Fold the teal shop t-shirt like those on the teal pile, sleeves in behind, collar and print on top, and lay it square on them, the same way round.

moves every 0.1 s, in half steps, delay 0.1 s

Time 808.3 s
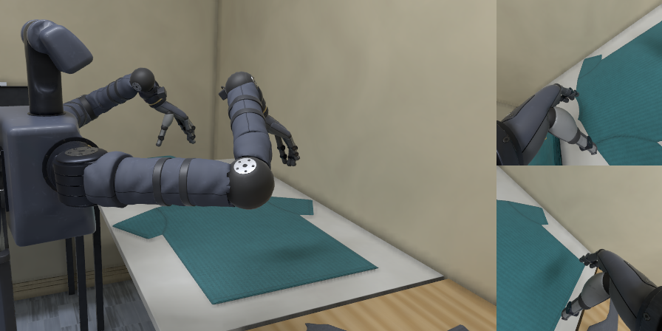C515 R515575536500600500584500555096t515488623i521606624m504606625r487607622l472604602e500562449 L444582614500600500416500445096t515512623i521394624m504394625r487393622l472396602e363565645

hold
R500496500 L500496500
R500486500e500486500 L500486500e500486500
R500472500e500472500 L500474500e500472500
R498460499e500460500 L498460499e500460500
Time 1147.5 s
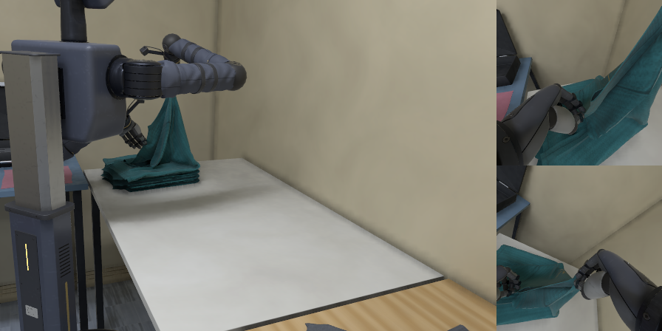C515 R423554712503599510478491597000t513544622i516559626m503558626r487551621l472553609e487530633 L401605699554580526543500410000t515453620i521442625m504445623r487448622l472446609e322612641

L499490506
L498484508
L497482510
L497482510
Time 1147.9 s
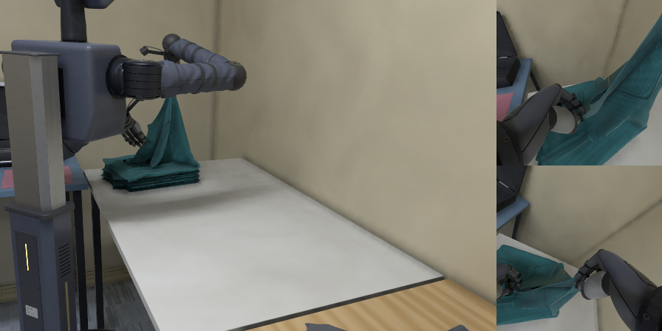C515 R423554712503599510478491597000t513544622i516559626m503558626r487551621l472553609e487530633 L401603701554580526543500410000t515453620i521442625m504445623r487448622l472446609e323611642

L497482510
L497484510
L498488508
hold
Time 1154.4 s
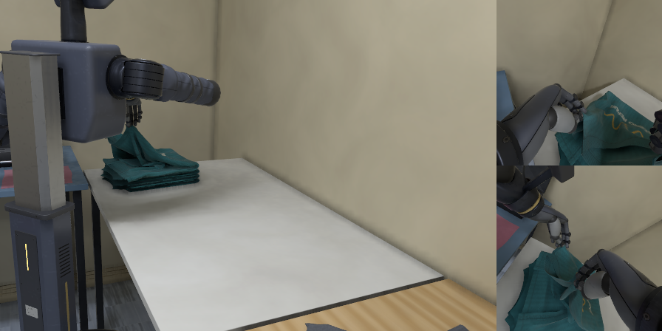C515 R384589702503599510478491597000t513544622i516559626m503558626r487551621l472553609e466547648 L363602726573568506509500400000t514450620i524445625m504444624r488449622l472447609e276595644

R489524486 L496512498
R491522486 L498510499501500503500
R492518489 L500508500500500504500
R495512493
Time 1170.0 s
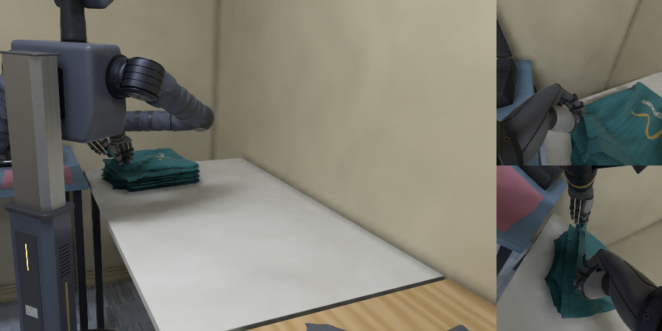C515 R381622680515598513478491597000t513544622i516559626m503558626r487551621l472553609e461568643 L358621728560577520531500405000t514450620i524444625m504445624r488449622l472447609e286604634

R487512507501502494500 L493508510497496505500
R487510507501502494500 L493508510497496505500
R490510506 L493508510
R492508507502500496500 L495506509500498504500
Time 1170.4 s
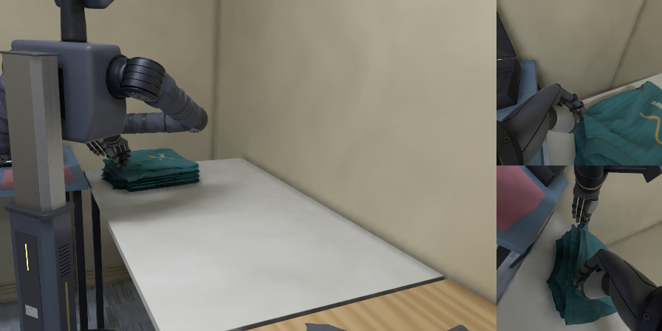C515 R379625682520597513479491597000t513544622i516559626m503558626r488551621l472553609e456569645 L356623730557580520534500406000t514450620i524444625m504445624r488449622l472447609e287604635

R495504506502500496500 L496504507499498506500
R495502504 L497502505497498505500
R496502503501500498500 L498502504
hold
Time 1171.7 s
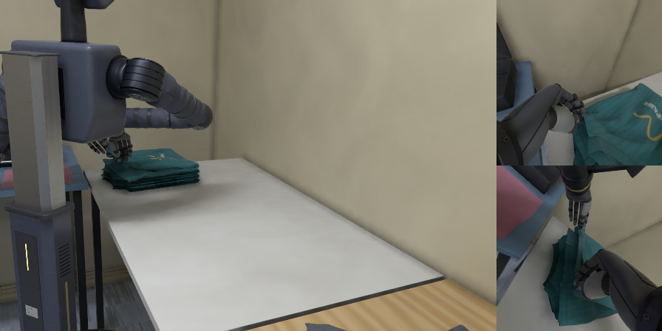C515 R380618682512599511478492597000t513544622i516559626m503558626r488551621l472553609e460566644 L357619729561577518529500404000t514450620i524444625m504445624r488449622l472447609e284603636

R528460499498500512500 L514476487503508490500
R530460498497498510500 L517476484502506492500
R535458498 L520476483501504494500
R541458499499500502500 L526476484
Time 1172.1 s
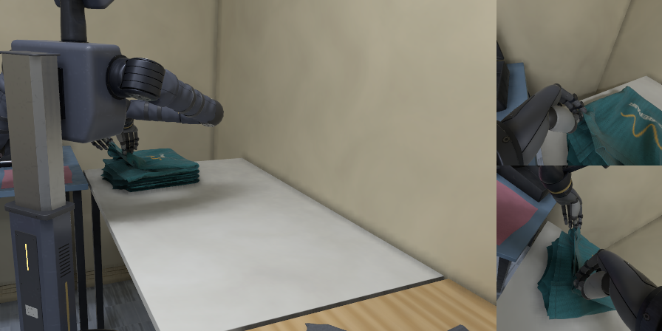C515 R386610682504599510478491597000t513544622i516559626m503558626r488551621l472553609e469562641 L360614726567572517524500403000t514450620i524444625m504444624r488449622l472447609e282602635

R552456500e549462480 L538474488
R563454501 L548474491
R569454502 L555474494
R565460500 L555476494
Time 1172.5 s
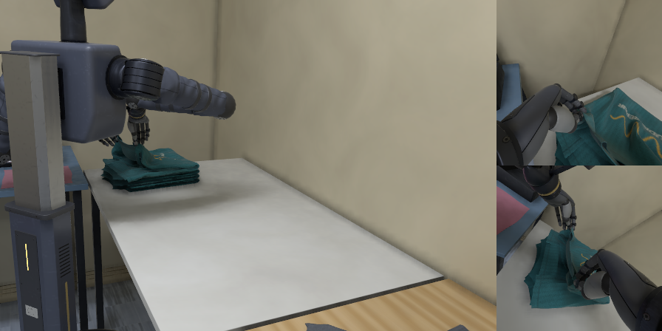C515 R398600682503599510478491597000t513544622i516559626m503558626r488551621l472553609e480555636 L368609724568572516523500403000t514450620i524444625m504444624r488449622l472447609e288604637

R552470495 L544482493
R534486491 L530490491
R517508489 L513502489
R505530487 L505512487
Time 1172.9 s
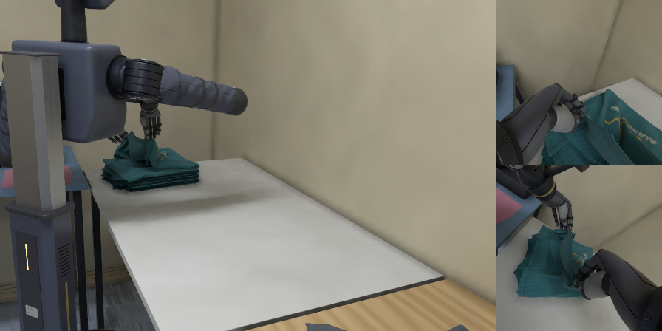C515 R408595681503599510478491597000t513544622i516559626m503558626r488551621l472553609e489550628 L377606722568572516524500403000t514450620i524444625m504444624r488449622l472447609e296607640

R498546486e501522489 L497518487e489498483
R497550485e498524490 L495520488
R495546488e495526493 L494522490
R491542491e493528496 L493520492
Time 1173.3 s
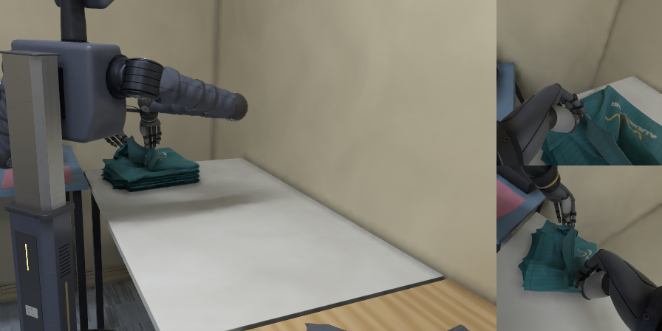C515 R408605678503600509478492597000t513544622i516559626m503558626r488551621l472553609e489554626 L376609720568572516523500403000t514450620i524444625m504444624r488449622l472447609e295607637

R489534494 L491518495
R488530496 L488516496
R488526496 L488516496
R489524494 L488516496
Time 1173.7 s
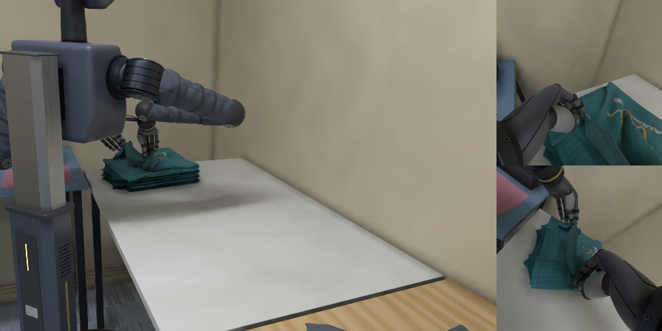C515 R405612677503600509478492597000t513544622i516559626m503558626r488551621l472553609e487560625 L374613718568572516523500403000t514450620i524444625m504444624r488449622l472447609e293607634

R490520497 L490514497
R489518499 L489512499
hold
hold
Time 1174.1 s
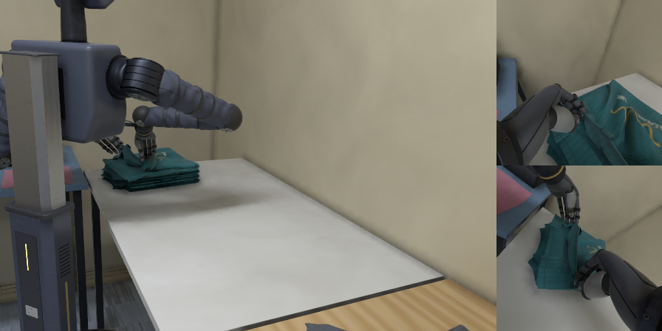C515 R403616677503600509478492597000t513544622i516559626m503558626r488551621l472553609e485563626 L372616718568572516523500403000t514450620i524444625m504444624r488449622l472447609e291606631

R500500500
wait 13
R491500500 L492496503
R481500502 L484490505
R473500504 L478488507
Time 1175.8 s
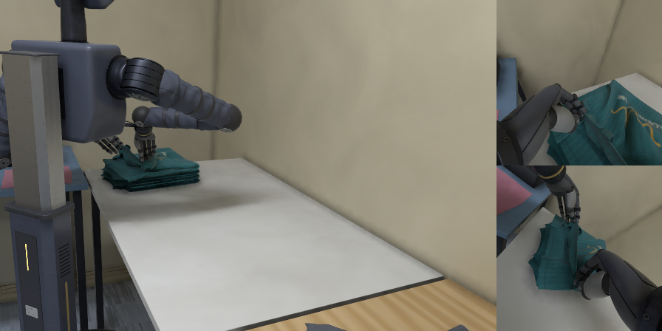C515 R403616677503599509478492597000t513544622i516559626m503558626r488551621l472553609e485564626 L372616718568572516523500403000t514450620i524444625m504444624r488449622l472447609e290606631

R472502506 L478490509
R472502506e478504520 L478490509501500503500
R472502506e478504520 L478490511
R470502505e474508520 L477492513
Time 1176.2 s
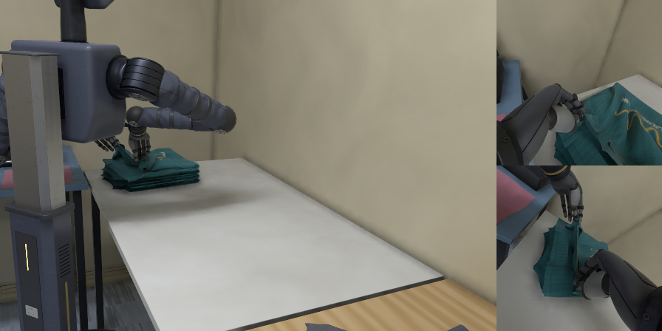C515 R397616678503600509478492597000t513544622i516559626m503558626r488551621l472553609e480566630 L367614720567572516523500403000t514450620i524444625m504444624r488449622l472447609e286604632

R469506504e472510519 L477494513499500502500
R467506508e472508519 L478498516
R469506509 L481500519499500502500
R469508509502500496500 L481506519498498504500
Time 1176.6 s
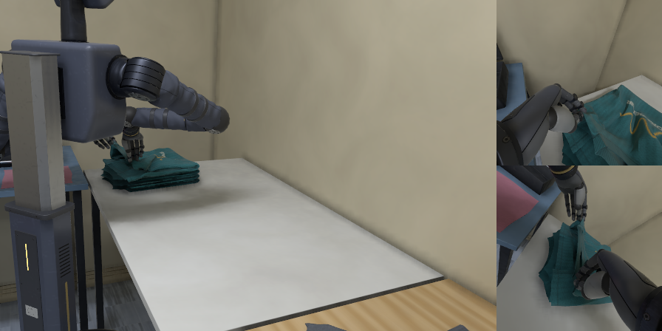C515 R390617679503600509478492597000t513544622i516559626m503558626r488551621l472553609e474567634 L362612723566573516523500403000t514450620i524444625m504444624r488449622l472447609e283602634

R468510510503500495500 L481508519500494504500
R467512508502500492500 L483512520500492504500
R471512508502502492500 L485512519500492504500
R476512508502502492500 L487514516499494506500
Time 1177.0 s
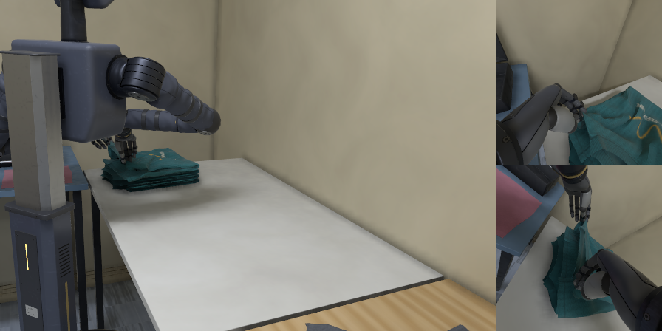C515 R383619681507599510478491597000t513544622i516559626m503558626r488551621l472553609e466570639 L358614727564575518527500404000t514450620i524444625m504444624r488449622l472447609e282601636

R480512508502500492500 L489514512497494505500
R483512507502500492500 L490514511497494505500
R486512506502500492500e472500515 L491516509499494506500
R487512503502500492500e476500512 L491516509499496506500
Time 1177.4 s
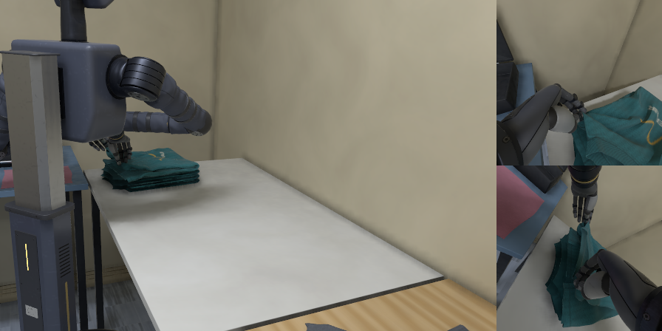C515 R379622683513598512478491597000t513544622i516559626m503558626r488551621l472553609e459571642 L356617730560577520531500405000t514450620i524444625m504445624r488449622l472447609e284602637

R489512503501502494500e479502510 L494516508497496505500
R492512503501502494500 L495516506497498505500
R494510503501500494500 L497516505497498505500
R495508502503500495500 L495514504500498504500e500498504
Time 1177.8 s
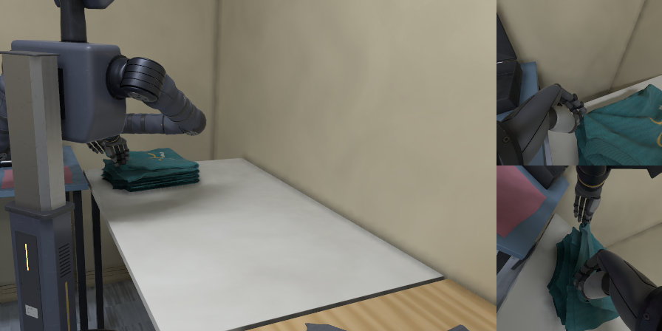C515 R377625684518597512479492597000t513544622i516559626m503558626r488550621l472553609e454572644 L354621732556580520533500406000t514450620i524444625m504445624r488449622l472447609e285603638

R497508501502500496500 L496512503500498504500
R498506499 L497508501
hold
R500500500
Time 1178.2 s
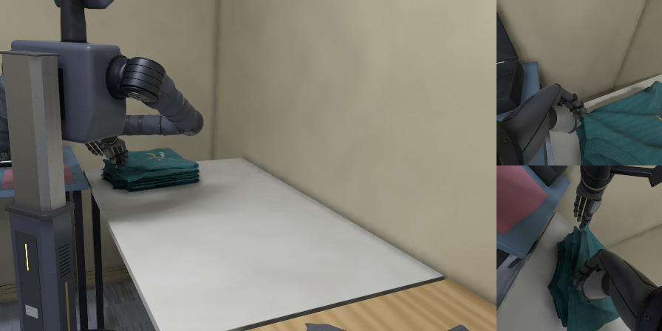C515 R376626684521597514478491597000t513544622i516559626m503558626r488550621l472553609e452572644 L353624733554582520534501406000t514450620i524444625m504445624r488449622l472447609e285602639

L500500500
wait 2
R502502496499500497500 L501502498
R503504495500502496500 L504504497500498500500
R504506493 L505506494
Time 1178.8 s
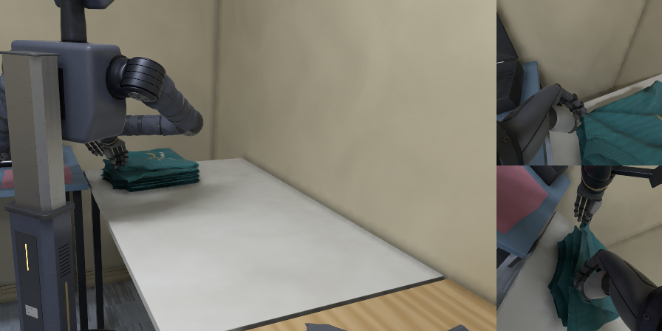C515 R376626684522597513478492597000t513544622i516559626m503558626r488550621l472553609e452572644 L353624733554582520534501406000t514450620i524444625m504445624r488449622l472447609e285603638

R505506494502500496500 L505508494
R505506494500500496500 L503506495498500499500
R503504495500500496500t506527485 L503506495t505479489
Rt504519491i504482493m502491496r500502501l500502500 Lt504487494i497513494m500505498r500499500l500499500
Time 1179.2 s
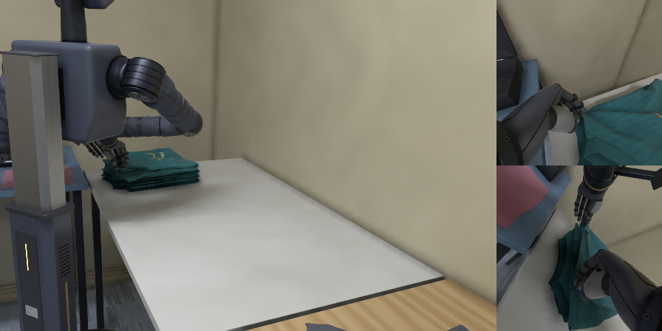C515 R377628683525596514479492597000t513544622i516559626m503558626r488550621l472553609e451573644 L354626731554582520535500406000t514450620i524444625m504445624r488449622l472447609e286603637

Rt503504499i504491497m502496498r500505501l500505500 Lt502502501i497505498m500501500r500495500l500495500
Rt501493502i503498499m501500499r500507500l500506500 Lt501513504i498499500m500498501r500493500l500494500
Rt500491502i502499499r500506500l500506500 Lt501515505i498498500m500498501l500495500
Rt499492502 Lt502515504m500499500
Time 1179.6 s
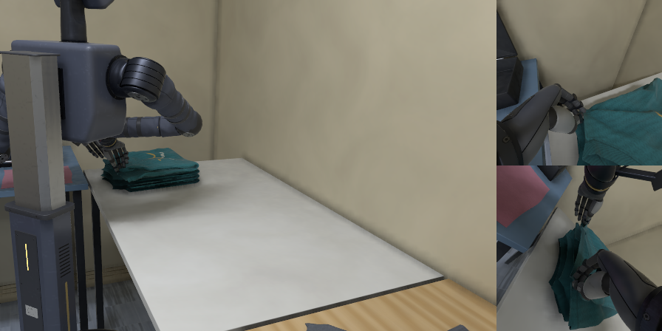C515 R378628682526596514478492597003t515540624i520558625m504558625r488556621l472558609e451573644 L354626731554582520535500406000t514457622i522443626m504443625r488443621l472441609e286604637

R500500500t499493501i501502500m500503500r500504500l500504500 Lt501509501i499497500m500497500r500497500l500496500
Rt500497500i500502500 Lt500503500
hold
Rt500501500 Lt500499500
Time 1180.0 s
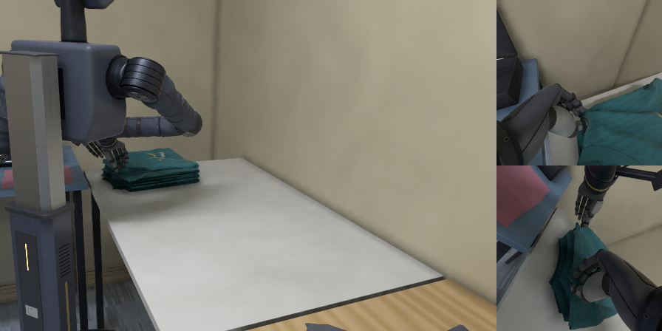C515 R377628682526596514478492597012t515533624i521560625m504561625r488561621l472563609e451573644 L354626731554582520535500406013t515468625i521440625m504440625r487439622l472437609e286604637

Rt500499500i500503500m500502500r500502500l500502500 Lt500501500i500497500m500498500r500498500l500498500
hold
Lr500498500
Rt500499500
Rt500497500i500502500m500502500r500503500l500503500 Lt500503500i500498500m500497500r500497500l501498500
hold
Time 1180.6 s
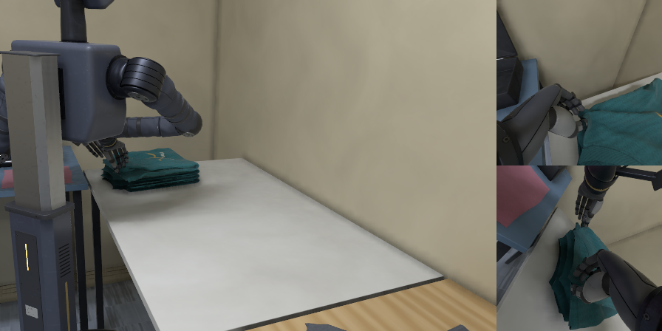C515 R377628682526596514478492597016t515532624i521563625m504562625r488563622l472565609e451573644 L354626731554582520535500406016t515469625i521437625m504438625r487437622l472435609e286604637

Rm500502500r500502500 Lt500502500m500498500l500498500
hold
Rt500498500i500502500m500503500r500502500l500502500 Lt500502500i500498500m500498500r500498500l500497500
hold
hold
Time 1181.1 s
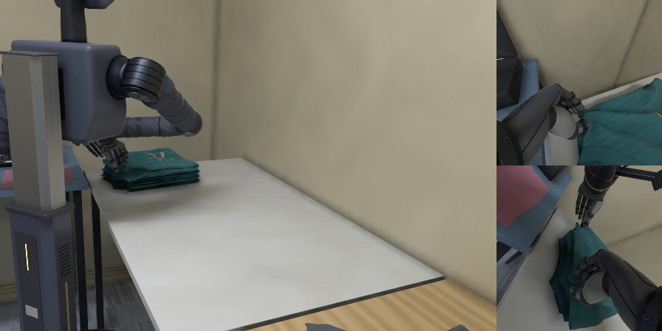C515 R378628682526596514478492597023t515528624i521565625m504566625r488566622l472568609e451573644 L354626731554582520535500406023t515472625i521435625m504434625r487434622l472431609e286604637

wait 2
R500496500 L496498498
R498490499 L489496494
R497484496501500503500 L484494492500502500500
R497480496500500504500 L482492491500504500500
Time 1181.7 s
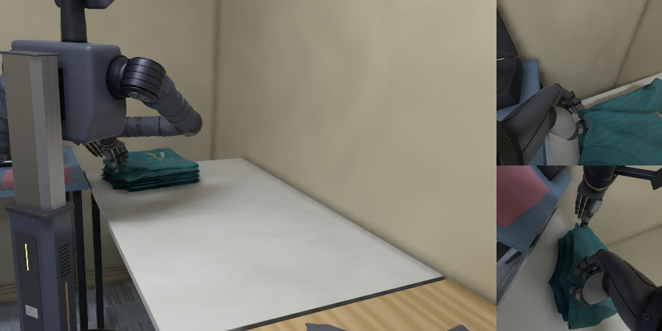C515 R377627682526596514478492597024t515527624i521566625m504567625r487567622l472569609e451573645 L354625731554582520535500406025t515473625i521434625m504433625r487433622l473431609e286603636

R498480499 L480492490
R496482498499500502500 L480492490500502500500
R496484498499500502500 L482494491500502500500
R496486498499500502500 L488494494
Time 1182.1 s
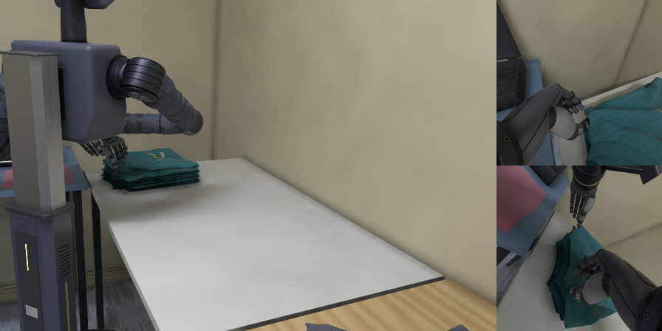C515 R377623682523596514479491597024t515527624i521566625m504567625r487567622l472569609e452572645 L349624729554582519533500406025t515473625i521434625m504433625r487433622l473431609e281601634

L493498496500502500500
hold
hold
hold
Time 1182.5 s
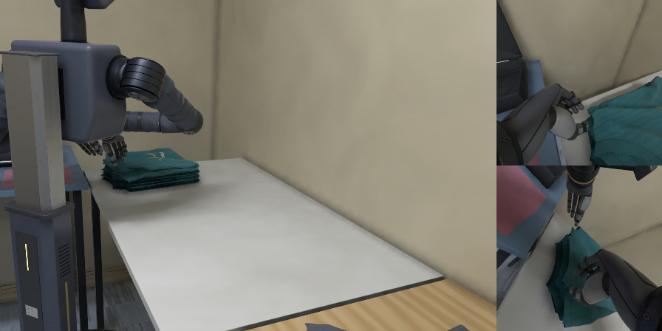C515 R376621682523596513479492597024t515527624i521566625m504567625r487567622l472569609e452571645 L348623728555582518532500405025t515473625i521434625m504433625r487433622l473431609e279600634

R503490499499502502500t500497500i500503500m500502500r500502500l500502500 L498496499501506503500t500502500i500497500m500498500r500498500l500498500
R505482498498506504500t500496500i500504500m500503500r500504500l500504500e505490503 L495492497501512507500t500504500i500496500m500496500r500497500l500497500
R507476499497508505500t500495500i500504500m500504500r500504500l500504500 L493490496503514508500t500505500i500496500m500496500r500496500l500496500
R508474502497508505500i500503500m500503500r500503500l501503500 L492490498504516509500m500497500r500497500
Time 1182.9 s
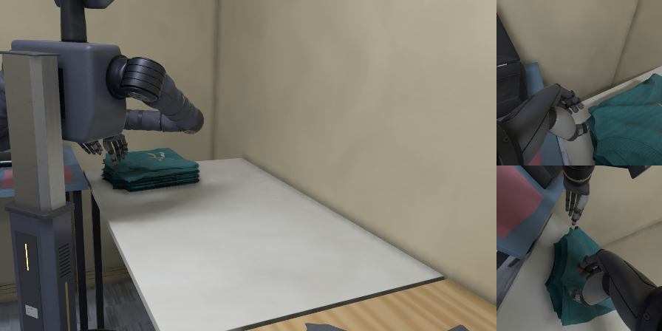C515 R377619681521597512481492598030t514524624i521569625m504569625r487570622l472572609e452570645 L347622727553583516527501404030t515475624i521430625m504431625r487430622l473428609e276598635

R508472502497510505500t501496500i500504500m500504500r500504500l501504500 L490488497505518512500t500504500i500496500m500496500r500496500l500496500
R509470500497510505500 L491486495505520512500
R509466500497512505500t500496500i500504500m500504500r500504500l500504500 L491486495508522511500t500504500i500495500m500496500r500495500l500496500
R509464500496512507500t500496500m500503500r500503500l500503500 L488488496508524511500i500497500r500497500l500497500
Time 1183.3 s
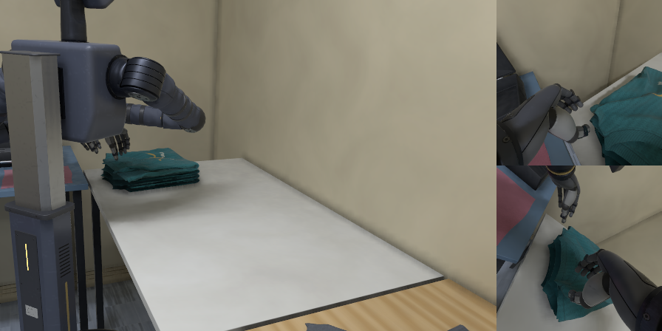C515 R379613682518598508489494599039t515520624i522574625m504574625r487574622l473576609e454569645 L345620727548587512513507401039t515480624i521426626m504426625r487426622l473424609e270592638

R509462500498514508500t500495500i499504500m500504500r500504500l500504500 L487486495510524512500t500505500i500496500m500495500r500495500l500495500
R512462499499514506500m500503500r500503500 L487486495510526512500m500497500r500497500l500497500
R511460501497514505500t500495500i500505500m500505500r500505500l500505500e501488507 L488488494512528511500t501505500i500495500m500495500r500495500l500495500e459444515
R511460501497516505500t500497500m500503500l500503500e500486509 L488488494514528512500i500497500m500497500r500497500l500497500e460442513
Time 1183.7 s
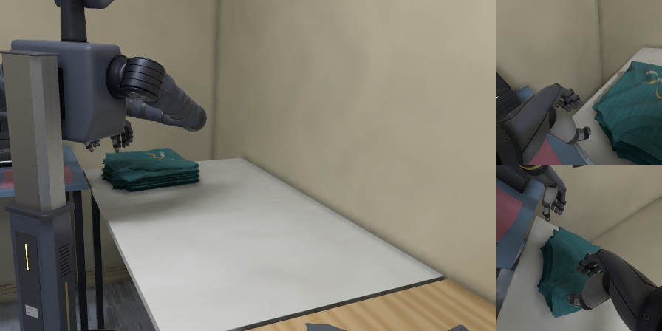C515 R381605681513599505499495600048t515515624i521578625m504578625r487579622l473581609e454568645 L342617726542590510493514401048t514485624i521422626m504421625r487421622l472419609e262583640

R511458501497518505500t500495500i500505500m500505500r500505500l500504500e498486508 L486490493515528510500t500505500i500495500m500495500r500495500l500496500e463442510
R512458499497518505500t500497500m500503500r500503500l500503500e501476512 L486490493516528508500i500497500m500497500r500497500e465440507
R512456499497518505500t500495500i500505500m500505500r500504500e502462517 L484492492516528508500t500505500i500495500m500495500r500496500l501498500
R512456502499518506500i500503500m500503500l500503500e504454518 L484494492519528507500r500497500l500497500
